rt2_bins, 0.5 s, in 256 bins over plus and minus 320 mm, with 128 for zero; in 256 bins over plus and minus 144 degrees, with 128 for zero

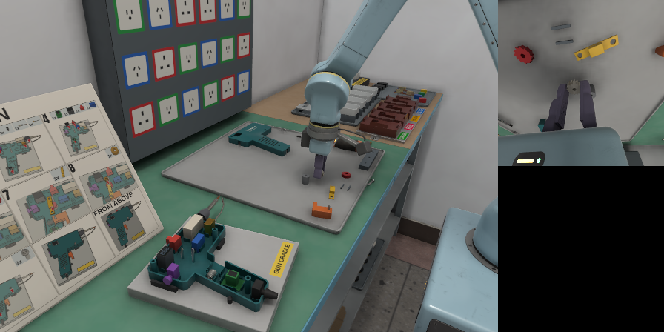R 449 -6 35, 0 0 -100, -15 99 0, 19. Base. Camera 200 674 414, 48 -75 -46, -84 -55 1

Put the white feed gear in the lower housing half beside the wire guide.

0 132 157 149 128 128 161 202 128 128 128
